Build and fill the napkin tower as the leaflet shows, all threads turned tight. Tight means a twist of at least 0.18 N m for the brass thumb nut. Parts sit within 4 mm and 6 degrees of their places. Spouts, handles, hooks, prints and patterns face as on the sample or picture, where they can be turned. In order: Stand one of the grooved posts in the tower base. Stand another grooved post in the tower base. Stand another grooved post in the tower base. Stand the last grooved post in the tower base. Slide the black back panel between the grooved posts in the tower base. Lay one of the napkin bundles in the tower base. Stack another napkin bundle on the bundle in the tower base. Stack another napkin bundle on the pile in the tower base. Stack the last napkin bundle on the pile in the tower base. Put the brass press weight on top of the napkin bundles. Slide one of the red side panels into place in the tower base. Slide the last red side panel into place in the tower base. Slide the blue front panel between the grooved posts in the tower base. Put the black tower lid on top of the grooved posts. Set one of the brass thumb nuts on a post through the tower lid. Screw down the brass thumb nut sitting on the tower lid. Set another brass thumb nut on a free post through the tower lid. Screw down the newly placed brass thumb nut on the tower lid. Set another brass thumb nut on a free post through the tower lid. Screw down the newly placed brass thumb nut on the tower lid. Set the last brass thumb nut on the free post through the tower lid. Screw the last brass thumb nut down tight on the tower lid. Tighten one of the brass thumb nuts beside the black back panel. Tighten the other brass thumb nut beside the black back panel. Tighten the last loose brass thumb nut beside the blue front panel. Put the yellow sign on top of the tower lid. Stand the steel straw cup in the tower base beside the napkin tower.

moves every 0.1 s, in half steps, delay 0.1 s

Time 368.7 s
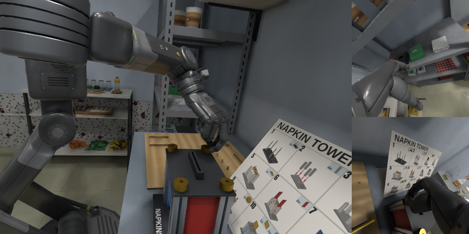C518 R528552362501600500577499436000t526550617i522554623m506563625r490543556l478542551e460494315 L421500570500600500411500453096t515512623i521394624m504394625r487393622l472396602e337499561

Ri499490497m499486494
Rt493508497
Rt496508496i498488495m499484493
Rt495505498i498490496m499487494r500500501l501499501
R488500499499498503500t493492503i499500499m500495498r500500503l500500503
R488500499t491479506i501510500m500504499r501498508l501498507
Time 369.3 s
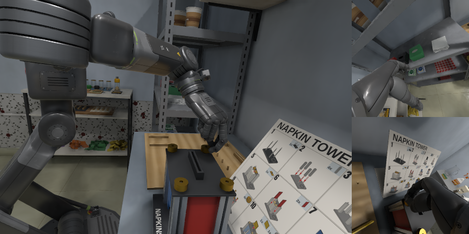C518 R528552362501600500576499435000t527550618i523557625m506562626r490543557l478542552e461494315 L421500570500600500411500454096t515512623i521394624m504394625r487393622l472396602e337499561

Rt490475506i501511500m500507500r500498506l501498507
Rt489472507i501510501m500507500r500499503
Rt487475504r500500502l500499503
Rt490486501m500501500r500500502
Rt497499500r500500502
